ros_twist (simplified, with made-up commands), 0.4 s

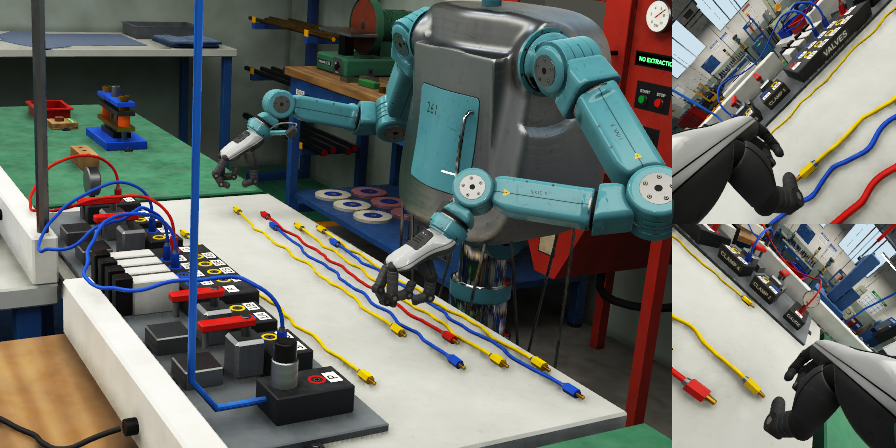R 343 -509 50, 0 1 -100, 100 -4 0, 16, tips 17 25 107, 17 69 108, 6 44 74. L 364 285 49, 0 0 -100, -100 4 0, 15, tips 17 -25 107, 17 -68 107, 7 -43 74. Base. Camera 1204 1595 633, -45 -85 -28, -89 46 6

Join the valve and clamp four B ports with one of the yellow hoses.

right_twist: {linear: {x: -0.002, y: -0.005, z: -0.004}, angular: {x: -0.01, y: -0.01, z: 0.03}}
right_gripper: {position: 0.017}
right_thumb: {thumb_x: 0.000, thumb_y: 0.000, thumb_z: 0.000}
right_index: {index_x: 0.000, index_y: 0.000, index_z: 0.000}
right_middle: {middle_x: 0.000, middle_y: 0.000, middle_z: 0.000}
left_twist: {linear: {x: -0.003, y: 0.004, z: -0.005}, angular: {x: 0.00, y: 0.00, z: 0.00}}
left_gripper: {position: 0.016}
left_thumb: {thumb_x: 0.000, thumb_y: 0.000, thumb_z: 0.000}
left_index: {index_x: 0.000, index_y: 0.000, index_z: 0.000}
left_middle: {middle_x: 0.000, middle_y: 0.000, middle_z: 0.000}
cmd_vel: {linear: {x: 0.000, y: 0.000}, angular: {z: 0.000}}
